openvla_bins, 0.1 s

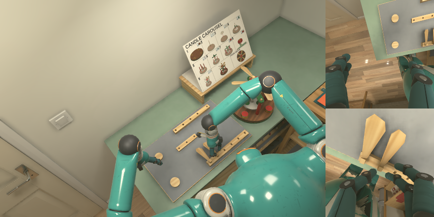R 270 218 1284, 27 66 70, 40 -74 55, 29, tips 0 -16 145, 12 41 146, -12 20 146. L -80 252 1029, 13 55 82, 92 -38 11, 126, tips 0 75 145, 12 -74 147, -12 -74 147. Base. Camera 1286, -14 -56 -82

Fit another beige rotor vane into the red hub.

129 132 133 127 128 130 58 128 128 128 128 128 128 128 128 128 128 128 128 128 128 128 255 128 128 128 128 128 128 128 128 128 128 128 128
